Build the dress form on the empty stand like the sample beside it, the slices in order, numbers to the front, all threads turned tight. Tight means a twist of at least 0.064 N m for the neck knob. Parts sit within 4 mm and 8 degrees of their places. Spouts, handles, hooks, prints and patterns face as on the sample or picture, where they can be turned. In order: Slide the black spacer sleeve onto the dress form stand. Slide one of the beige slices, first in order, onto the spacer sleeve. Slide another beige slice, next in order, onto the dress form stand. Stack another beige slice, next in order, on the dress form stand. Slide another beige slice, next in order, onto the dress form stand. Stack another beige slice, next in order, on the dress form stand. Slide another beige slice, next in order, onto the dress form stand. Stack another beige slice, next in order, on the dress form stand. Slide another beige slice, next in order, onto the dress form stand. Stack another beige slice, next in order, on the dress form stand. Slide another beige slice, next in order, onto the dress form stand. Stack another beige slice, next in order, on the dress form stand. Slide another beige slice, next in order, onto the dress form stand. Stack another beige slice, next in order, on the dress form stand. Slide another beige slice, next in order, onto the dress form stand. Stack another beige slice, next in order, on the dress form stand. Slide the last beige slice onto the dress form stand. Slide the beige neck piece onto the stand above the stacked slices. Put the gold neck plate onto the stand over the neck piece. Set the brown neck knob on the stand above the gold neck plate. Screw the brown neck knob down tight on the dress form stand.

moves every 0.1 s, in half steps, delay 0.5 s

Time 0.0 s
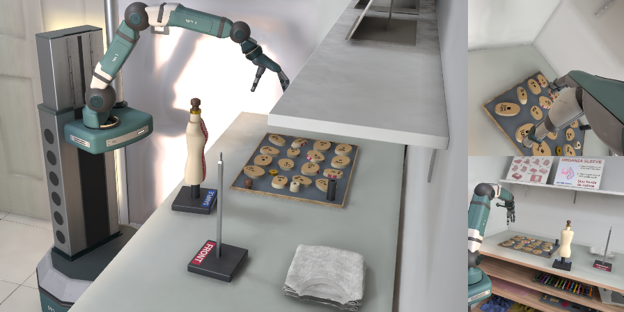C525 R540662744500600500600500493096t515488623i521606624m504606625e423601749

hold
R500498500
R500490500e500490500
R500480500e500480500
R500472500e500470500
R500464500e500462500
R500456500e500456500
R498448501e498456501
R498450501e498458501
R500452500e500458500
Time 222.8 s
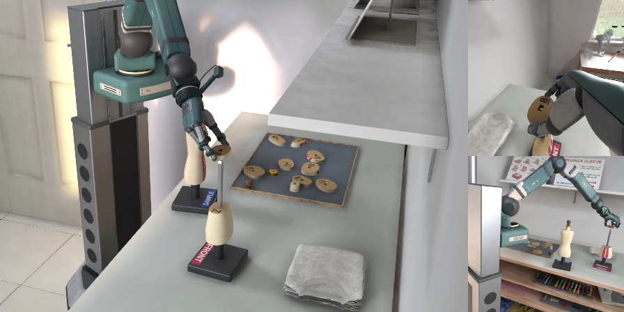C525 R498638552562575477467499406042t515507624i515584625m506544568e446554662

R500538500
R500550500
R500562500
R500572500
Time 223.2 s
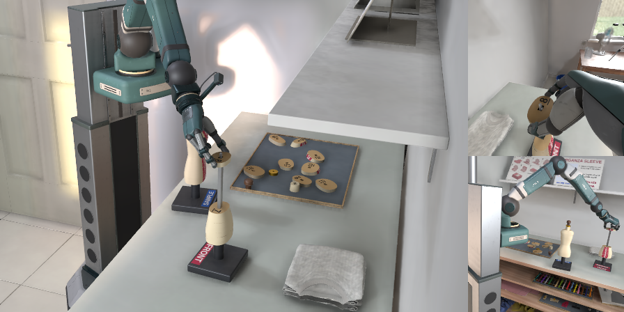C525 R499643552562575477467499406042t515507624i515584625m506544568e446556660

R500574500
R498568501
R498556501
R498540501
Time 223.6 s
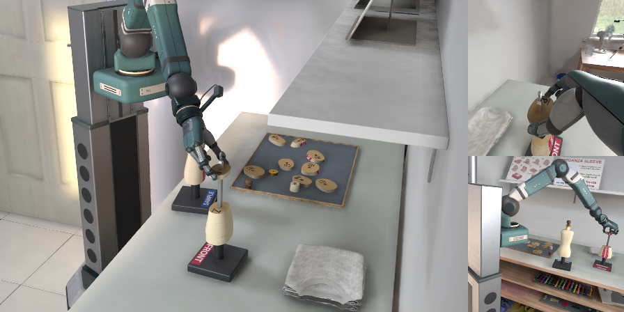C525 R499653552562575478467499406042t515507624i515584625m506544568e448561656

R499528498
R500518500
R500512500t500503500
Rt500501500i500499500
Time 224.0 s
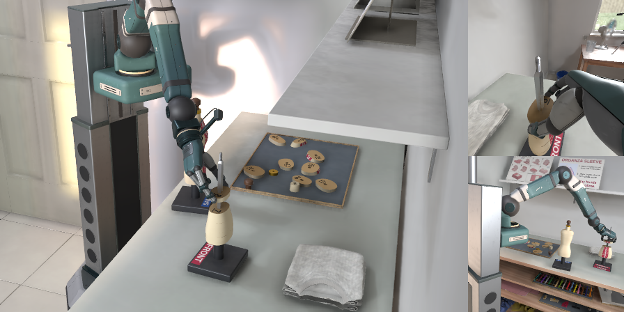C525 R499668553562575478467499406042t515507624i515584625m506544568e450569651

Rt500499500i500501500
Rt500497500i500504500
Rt500495500i500505500
Rt500493500i500508500m500500503
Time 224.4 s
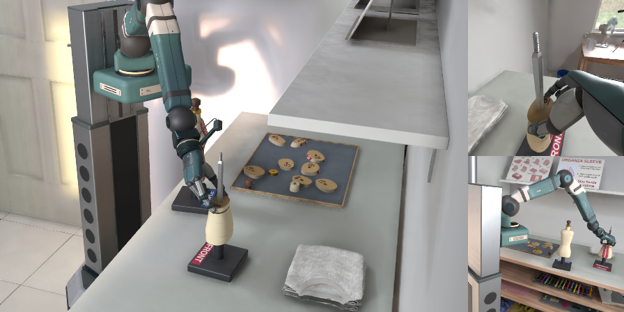C525 R499672552562575478467499406042t515507624i515584625m506544568e451571649

Rt500496500m500500504
Rm500500504
Rm500500503
hold
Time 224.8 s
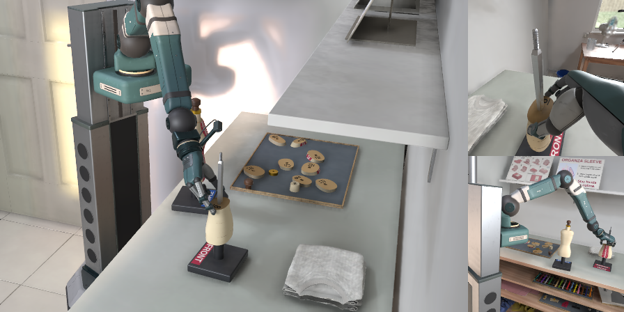C525 R499672552562575478467499406046t515504624i515588625m506544568e451572649

hold
R491490503t500511500i500488500m500500501
R479480508500502500500
R468474512500504500500t500511500i500489500
R464476518500504500500t500508500
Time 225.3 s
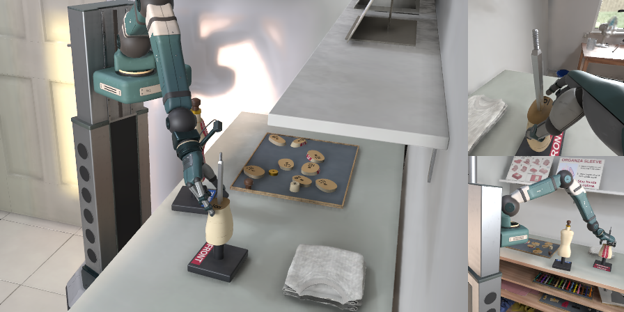C525 R499672552562575478467499406053t515500624i515593625m506544573e451572649

R474484529t500503500i500495500
R492492541t500502500i500497500
R516494554503494503500t500498500i500499500
R537496565507488508500t501503500i501496500m500500499
